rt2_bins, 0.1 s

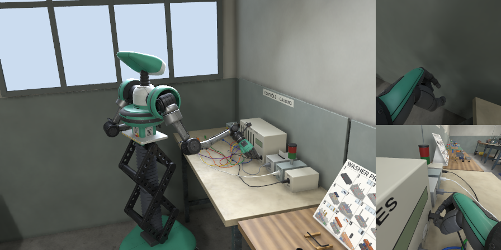R 475 -505 58, 49 -32 -81, -51 -86 3, 0, tips 13 37 123, 16 59 125, 7 45 62, -10 43 56, -22 41 51. L 280 365 100, 58 15 -80, 27 -96 2, 13, tips 15 -27 125, 15 -66 125, 6 -43 74, -10 -40 66, -22 -39 60. Base. Camera -902 -1726 850, 55 78 -30, 81 -59 -5

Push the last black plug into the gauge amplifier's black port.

0 128 127 128 128 128 128 254 128 128 128 128 128 128 128 128 128 128 128 128 128 128 128 128 128 128 128 128 128 221 128 128 128 128 128 128 128 128 128 128 128 128 128 128 128 128 128 128
